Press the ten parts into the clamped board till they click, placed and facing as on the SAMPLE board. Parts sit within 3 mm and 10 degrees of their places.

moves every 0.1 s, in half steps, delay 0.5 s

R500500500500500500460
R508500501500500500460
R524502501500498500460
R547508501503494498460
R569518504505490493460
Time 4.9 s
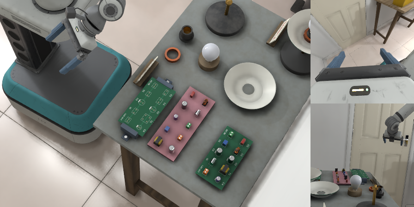C565 R434827436427559465458503591110e431731510

R586532506508486491460
R599544506511482488460
R603550505513480487460
R605550506513478487467
R606548505513478487500
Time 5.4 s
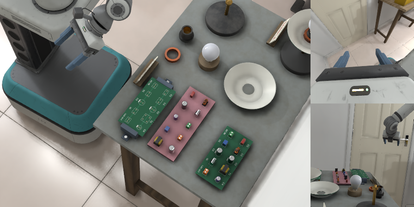C565 R441828437429560464456502590078e433731509

R609546505512478486500
R609544505512480486500
R609544508512480486500
R610544507513478487500
R610544507513478487500
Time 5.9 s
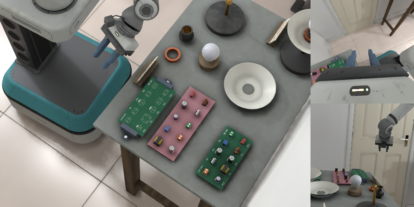C565 R468840438443571459441499581033e446734504

R605546506513480487500
R599548506512480486500
R586546506508484488500
R567544503505490493500
R542540502502494496500
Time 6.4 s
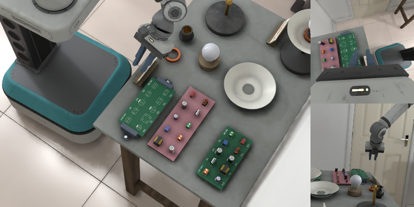C565 R498852440459581458426498568022e461741500

R518532501
R504518499
R500506500502500499500
hold
hold
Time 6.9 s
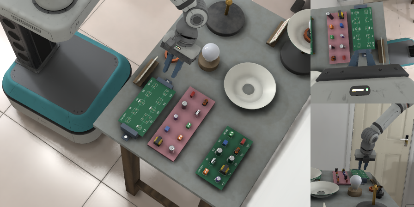C565 R520864442472587460418499557022e474749496

hold
R503502498
R517506489
R532512479
R546516471
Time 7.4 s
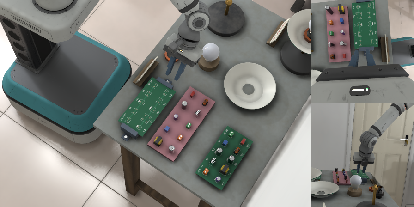C565 R522868442473588460417500556022e477752495

R552518466
R549518469
R541518475
R531524481
R520530487
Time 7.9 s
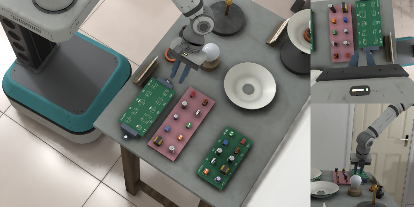C565 R526870439473588460417500556022e480754494

R511534494
R502532499
R500520500
R500506500500502500500
hold
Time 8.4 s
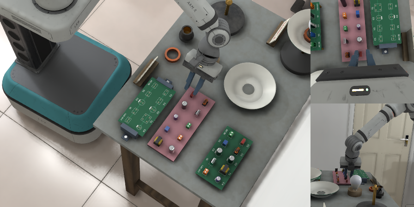C565 R537875432472587460417500556022e489764488

R500498500500500500478
hold
hold
hold
hold
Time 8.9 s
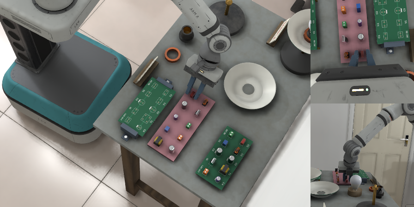C565 R538881431472587460418500557022e492769487

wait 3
R500488500
R498474501
R496452501499500498500
R488440502
R463440501
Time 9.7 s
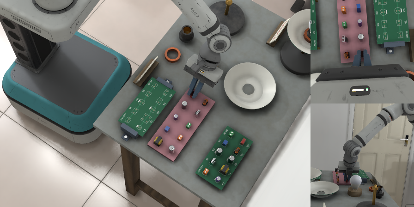C565 R538881431472587460418500557008e492769487

R436450500
R420470499
R420494502
R437516501
R459528500501502502500
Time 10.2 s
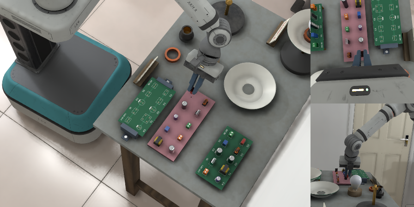C565 R537872431473587460418501557008e488763489

R480528501
R493522501
hold
R500504500
hold
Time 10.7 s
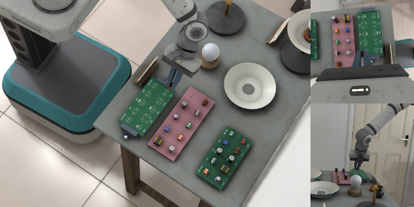C565 R519866431473587460418501557008e476752490

hold
hold
hold
hold
R500512500
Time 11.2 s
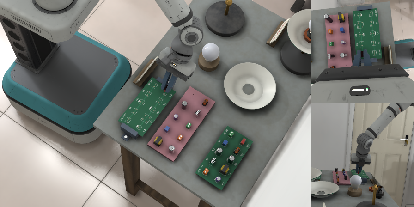C565 R516871431472587460418500557008e477754489

R500526500
R500526500
R500518500500498500500
R498508501
R498508501500500500500
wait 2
R498504501
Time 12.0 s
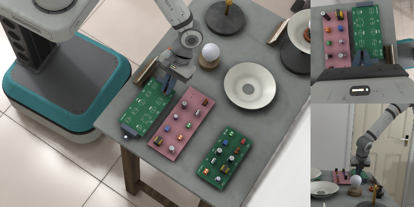C565 R516875431472587460418500557008e479756488

R498502501
R497502500
R496502501
R497502500
R500504500
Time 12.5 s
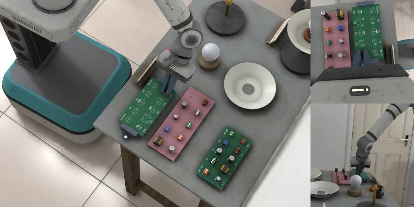C565 R516875431472587459418500557008e479756488

hold
hold
hold
R499510498
R498520497
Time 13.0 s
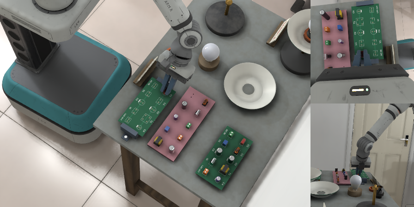C565 R516876432473587460418500557008e479756488

R498520497
hold
R499510498
R499500498
R499498498
R500496500
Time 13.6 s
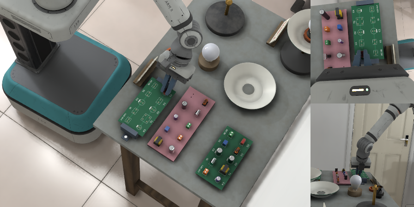C565 R516877432473587459418501557008e479756488

hold
hold
R500496500500500500510
R500496500500500500508
hold
hold
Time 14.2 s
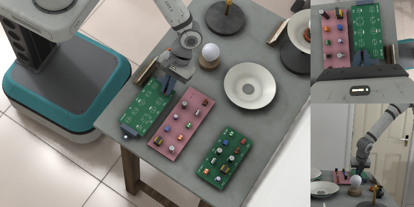C565 R516877432472587460418500557008e479756488

R500494500
R500482500
R503462498
R510442497497500502500
R531438494494500502500
R563448486494500502500
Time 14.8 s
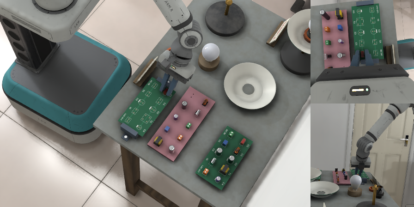C565 R516876432472587460418500557016e479756488

R588468479495500504506
R597488477494498505500
R595506478494498505500
R586522480492500503500
R564538485494500502500
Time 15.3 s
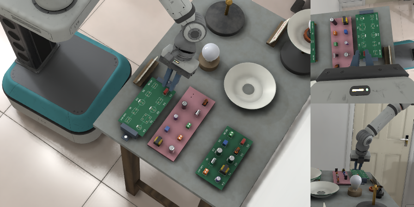C565 R519865431472586458418501557016e476752491

R537548491497500502500
R513544494
R503534498
R500520500
hold
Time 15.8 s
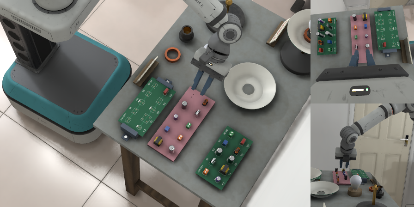C565 R543863425468583454418500557022e490766488

hold
hold
hold
hold
R499514498
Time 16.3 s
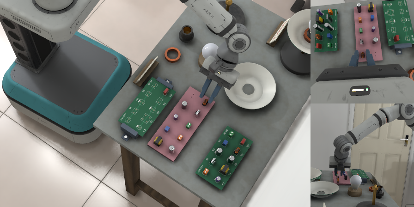C565 R548873424467582453418500557022e497775486

R499530498
R499536498
R500530500
R498518501
hold
hold
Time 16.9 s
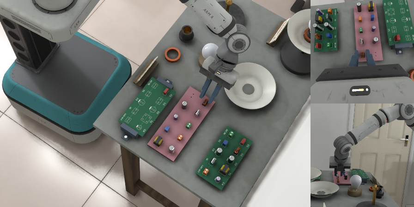C565 R548874424467582453418500557022e497776486

R500498500500500500478
hold
hold
hold
hold
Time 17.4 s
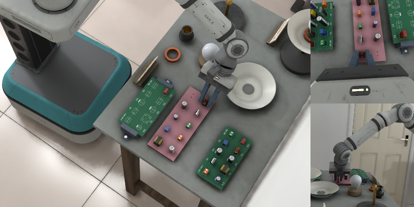C565 R548880423467582453418500557022e499779485

hold
hold
hold
R500488500
R500472500
